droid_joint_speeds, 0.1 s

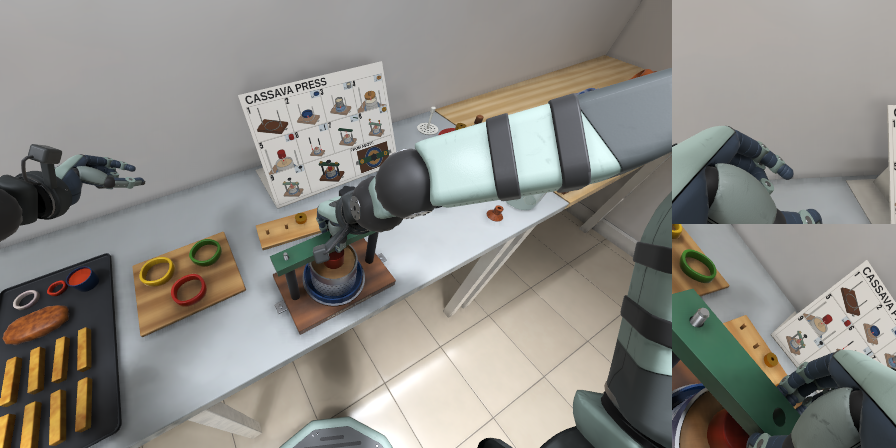R joints 141 17 51 123 39 6 -12, 455 -30 169, 0 0 -100, 91 41 0, 31, tips 13 17 104, 17 61 105, 4 61 105, -11 61 102. L joints 144 80 51 116 41 12 -2, 551 313 270, 49 -66 -57, -81 -59 -1, 20, tips 13 -17 105, 13 -62 106, 6 -36 62, -8 -34 55. Torso joints 757. Base. Head -5 50. Camera 131 -5 605, 63 -6 -77, -9 -100 0

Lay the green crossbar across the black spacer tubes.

[-0.05, 0.00, -0.03, 0.05, -0.02, 0.09, 0.01, 0.80, 0.000, 0.000, 0.000, 0.000, 0.000, 0.000, 0.000, 0.000, 0.000, 0.000, 0.000, 0.000, 0.00, 0.00, 0.00, 0.00, 0.00, 0.00, 0.00, 0.75, 0.000, 0.000, 0.000, 0.000, 0.000, 0.000, 0.000, 0.000, 0.000, 0.000, 0.000, 0.000, 0.000, 0.000, 0.000, 0.00, 0.00, 0.00]
